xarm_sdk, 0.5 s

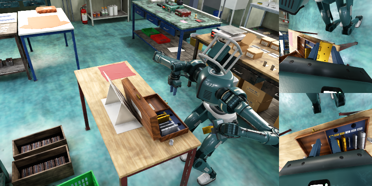R 330 -71 191, -1 0 -100, 0 100 0, 32. L 268 310 154, -17 -70 -70, 2 70 -71, 40. Base. Camera 1040 972 1066, -32 -75 -58, -93 38 2
right.set_servo_cartesian([330.0, -70.5, 190.5, 180.0, -0.4, 180.0])
right.set_gripper_position(249)
left.set_servo_cartesian([268.0, 309.5, 154.4, -134.4, -6.0, 172.4])
left.set_gripper_position(305)
base.move(0.0, 0.0, 0.0)

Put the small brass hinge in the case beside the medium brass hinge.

right.set_servo_cartesian([329.9, -70.1, 190.6, 180.0, -0.4, 180.0])
left.set_servo_cartesian([267.9, 310.0, 154.5, -134.4, -6.0, 172.4])
left.set_gripper_position(0)
base.move(7.8, -13.0, 1.2)
